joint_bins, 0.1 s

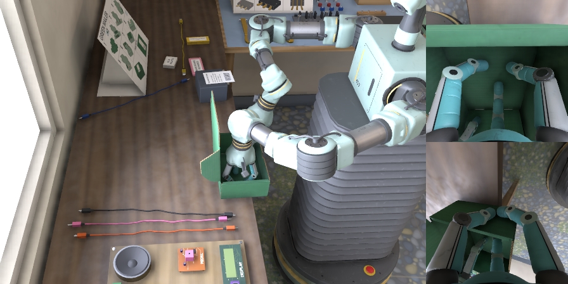R joints 86 16 -99 114 -148 100 100, 465 1 840, 33 5 -94, -82 50 -26, 18, tips 0 -12 146, 11 2 146, -24 15 151. L joints 93 32 -108 97 -115 86 71, 511 159 817, 0 -1 -100, 85 53 0, 38, tips 0 26 146, 25 -10 146, -25 -11 146. Torso joints 304. Base. Camera 691 1113 1892, -7 -72 -69, -100 7 3

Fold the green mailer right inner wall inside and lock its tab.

128 128 128 128 128 128 128 6 128 128 128 127 128 128 128 128 128 128 128 128 128 128 128 128 85 128 129 128 128 127 128 128 128 128 128 128 128 128
